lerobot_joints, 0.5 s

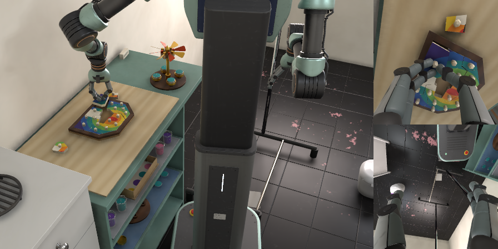R joints -29 2 127 2 -99 -89, 258 -242 969, 0 0 -100, 0 100 0, 126, tips 0 -75 146, 12 74 147, -12 74 147. L joints -38 54 89 51 -50 98, 225 540 872, 3 5 -100, 11 -99 -5, 2, tips 0 9 146, 12 -13 147, -12 -6 146. Torso joints 931. Base. Camera -1249 35 1955, 77 7 -63, 10 -100 1
{"right_j1.pos": -28.8, "right_j2.pos": 1.9, "right_j3.pos": 127.4, "right_j4.pos": 1.7, "right_j5.pos": -98.6, "right_j6.pos": -88.8, "right_grip.pos": 100, "right_thumb_x.pos": 0.0, "right_thumb_y.pos": -74.9, "right_thumb_z.pos": 145.6, "right_index_x.pos": 11.5, "right_index_y.pos": 73.6, "right_index_z.pos": 146.7, "right_middle_x.pos": -11.5, "right_middle_y.pos": 73.6, "right_middle_z.pos": 146.7, "left_j1.pos": -37.6, "left_j2.pos": 54.4, "left_j3.pos": 89.1, "left_j4.pos": 50.9, "left_j5.pos": -50.2, "left_j6.pos": 97.8, "left_grip.pos": 1, "left_thumb_x.pos": 0.0, "left_thumb_y.pos": 9.4, "left_thumb_z.pos": 145.9, "left_index_x.pos": 11.5, "left_index_y.pos": -12.9, "left_index_z.pos": 147.3, "left_middle_x.pos": -11.5, "left_middle_y.pos": -6.1, "left_middle_z.pos": 145.8, "t1.pos": 931.3, "forward.pos": 0.0, "left.pos": 0.0, "turn_left.pos": 0.0}

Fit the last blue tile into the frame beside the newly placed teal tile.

{"right_j1.pos": -28.8, "right_j2.pos": 1.9, "right_j3.pos": 127.4, "right_j4.pos": 1.7, "right_j5.pos": -98.6, "right_j6.pos": -88.8, "right_grip.pos": 100, "right_thumb_x.pos": 0.0, "right_thumb_y.pos": -74.9, "right_thumb_z.pos": 145.6, "right_index_x.pos": 11.5, "right_index_y.pos": 73.6, "right_index_z.pos": 146.8, "right_middle_x.pos": -11.5, "right_middle_y.pos": 73.6, "right_middle_z.pos": 146.8, "left_j1.pos": -35.8, "left_j2.pos": 51.8, "left_j3.pos": 87.4, "left_j4.pos": 49.0, "left_j5.pos": -50.7, "left_j6.pos": 98.0, "left_grip.pos": 0, "left_thumb_x.pos": 0.0, "left_thumb_y.pos": 5.7, "left_thumb_z.pos": 144.4, "left_index_x.pos": 11.5, "left_index_y.pos": -7.7, "left_index_z.pos": 145.5, "left_middle_x.pos": -11.5, "left_middle_y.pos": -6.2, "left_middle_z.pos": 145.8, "t1.pos": 931.3, "forward.pos": 0.0, "left.pos": 0.0, "turn_left.pos": 0.0}
